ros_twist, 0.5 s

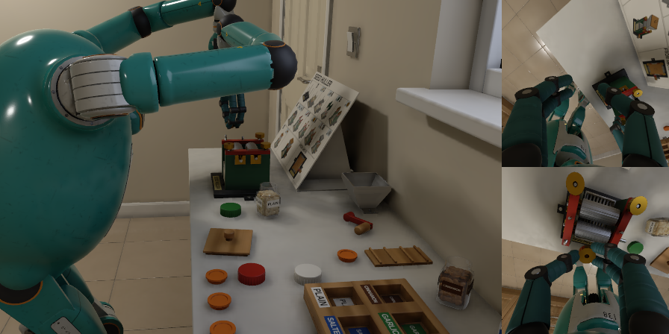R 430 17 999, -1 0 -100, -3 -100 0, 15, tips 0 -16 145, 12 16 146, -12 15 146. L 491 200 1069, -1 1 -100, 56 -83 -1, 37, tips 0 27 145, 12 -27 146, -12 -27 146. Base. Camera -103 -1102 1284, 45 84 -32, 89 -46 2

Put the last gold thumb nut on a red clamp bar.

right_twist: {linear: {x: 0.008, y: 0.071, z: -0.037}, angular: {x: -0.01, y: -0.01, z: 0.11}}
right_gripper: {position: 0.000}
right_thumb: {thumb_x: 0.000, thumb_y: 0.000, thumb_z: 0.000}
right_index: {index_x: 0.000, index_y: 0.000, index_z: 0.000}
right_middle: {middle_x: 0.000, middle_y: 0.000, middle_z: 0.000}
left_twist: {linear: {x: -0.001, y: -0.001, z: 0.001}, angular: {x: 0.00, y: 0.00, z: 0.00}}
left_gripper: {position: 0.037}
left_thumb: {thumb_x: 0.000, thumb_y: 0.000, thumb_z: 0.000}
left_index: {index_x: 0.000, index_y: 0.000, index_z: 0.000}
left_middle: {middle_x: 0.000, middle_y: 0.000, middle_z: 0.000}
cmd_vel: {linear: {x: 0.000, y: 0.000}, angular: {z: 0.000}}
